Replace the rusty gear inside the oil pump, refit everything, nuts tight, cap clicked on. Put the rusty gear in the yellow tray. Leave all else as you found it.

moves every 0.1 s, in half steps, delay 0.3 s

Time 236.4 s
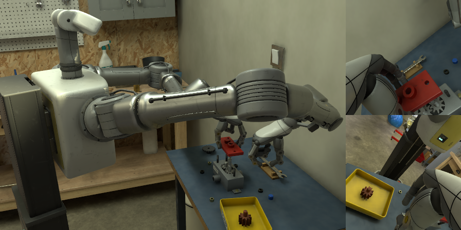C521 R568629478500600500400500507010t517532622i518569624m507547579r489544571e544551418 L546633521500600500403500475051t513484634i526417635m507417635r489454560e483587596

Lt498482497
L497496500500500500500t498482497
Lt498482497
Lt498482497
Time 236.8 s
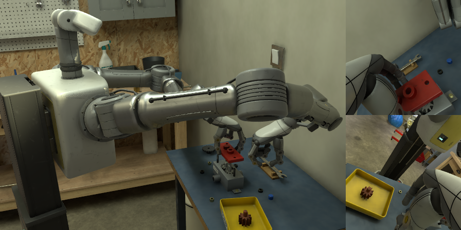C521 R568629479500600500400500507010t517532622i518569624m507547579r489544571e544551419 L546636517500600500404500472051t513484634i526417635m507417635r489454560e484589593

Lt498482497
R496496502 Lt498482497
Lt498482497
R496496502 Lt498482497
Lt498482497
Lt498482497
L496498499t498482497
L494502500t498482497
L494506500t498482497
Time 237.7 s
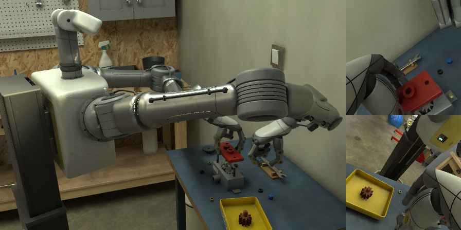C521 R568629479500600500400500507010t517532622i518569624m507547579r489544571e544551419 L546636517500600500404500472051t513484634i526417635m507417635r489454560e484589592

L496508502t498482497
L497510500t498482497
L497510500t498482497
L497510500t498482497e500502497
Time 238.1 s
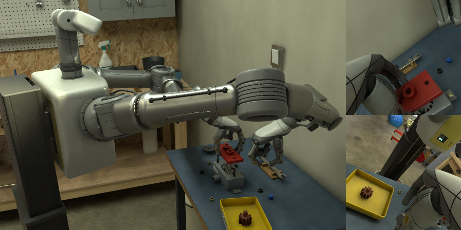C521 R568629479500600500400500507010t517532622i518569624m507547579r489544571e544551419 L545637517500600500404500472051t513484634i526417635m507417635r489454560e484590593

L497508500t498482497
L497508500t498482497
L496510502t498482497
L496508502t498482497
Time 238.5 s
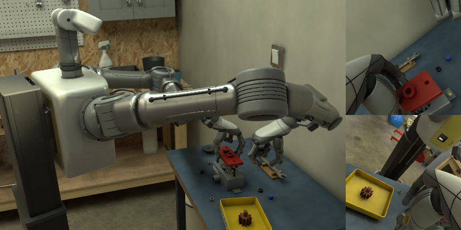C521 R568629479500600500400500507010t517532622i518569624m507547579r489544571e544551419 L545640517500600500404500472051t513484634i526417635m507417635r489454560e484590592

L497508500t498482497
L497508500t498482497
L497508500t498482497
L497508500t498482497
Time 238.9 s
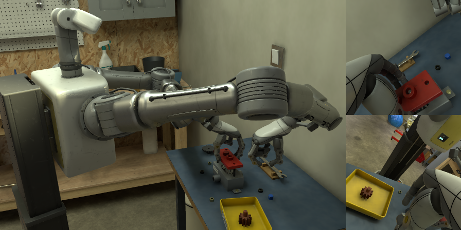C521 R568629479500600500400500507010t517532622i518569624m507547579r489544571e544550419 L545642517500600500404500472051t513484634i526417635m507417635r489454560e484592592

L497508500t498482497
L496508499t498482497
L496508499t498482497
L497510500t498482497
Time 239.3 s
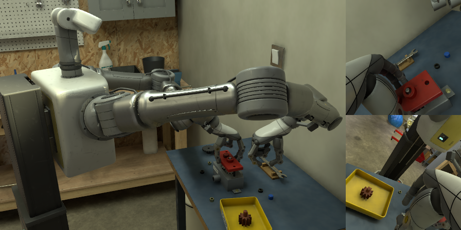C521 R568629479500600500400500507010t517532622i518569624m507547579r489544571e544550419 L545645517500600500404500472051t513484634i526417635m507417635r489454560e483593592

L496510502t498482497
L494508500t498482497
L496508499t498482497
L497510500t498482498
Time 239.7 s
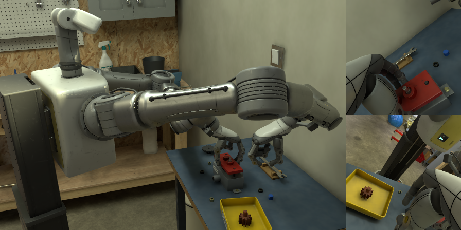C521 R568629479500600500400500507010t517532622i518569624m507547579r489544571e544550419 L545647517500600500404500472051t513484634i526417635m507417635r489454560e483595592

L497510500t498482498
L497508500t498482497
L497506500t498482497
Lt498482497
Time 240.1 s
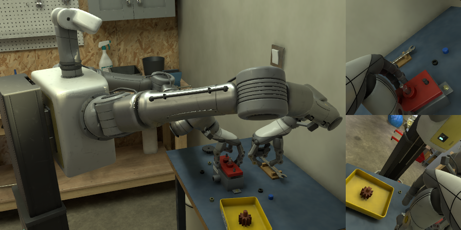C521 R568629479500600500400500507010t517532622i518569624m507547579r489544571e544550419 L545650517500600500404500472051t513484634i526417635m507417635r489454560e483597592

Lt498482497
Lt498482497
Lt498482497
Lt499491499i500505500m500505499
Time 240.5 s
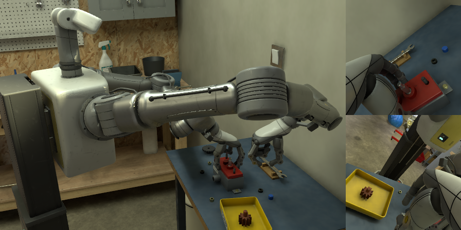C521 R568629479500600500400500507010t517532622i518569624m507547579r489544571e544550419 L545651517500600500404500472051t513484634i526417635m507417635r489454560e483598592

Lt500499500i500500501m500501500
Lt500501500i500499500m500499500
hold
Lt500501500i500499499m500499500
Li500499500m500499500
L497492500t499504500i500495500m500495500
L497482500t499506500i500492500m500492500r500502505e503482503
R497502503500496500500t500499500i500501500 L497464500t499504500i499493500r500503507e505472504
R498508509500488500500 L496446502r500502508
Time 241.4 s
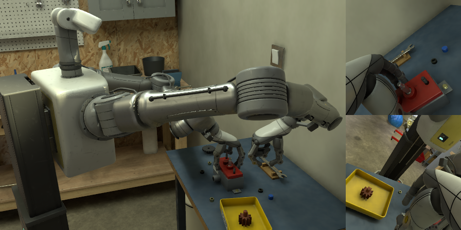C521 R568629479500600500400500507010t517532622i518569624m507547579r489544571e544550419 L545651517500600500404500472058t512488634i526414636m507414636r489454560e483597592

R499520517500472500500 L495428506r500501506
R501534527499454502500 L492414519
R503548539497436503500m500500501 L485420542r500500502
R504558548495424503500 L473446572
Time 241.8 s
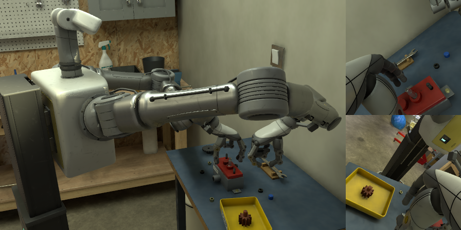C521 R568631480500600500400500497011t516531622i518570624m507547580r489544571e546551422 L545641517500600500404500472068t512492634i525407636m507407635r489457569e483591593

R503562552496418502500e534528615 L468472593e457482579
R503564552497414503500e525526613 L464484601e448488587
R504560548497418503500 L463488602e442496584
R502556541496428502500 L463488602e435496583
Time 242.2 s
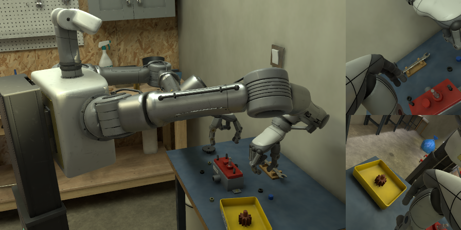C521 R569643489498600497414497449011t516531622i518570624m507547580r489544571e554557442 L541629531500600500404500472068t512492634i525407636m507407635r489457571e478585605

R501542533497444500500 L464488601
R500526521500462500500 L464488601
R498512512500478500500 L464488601
L464488601
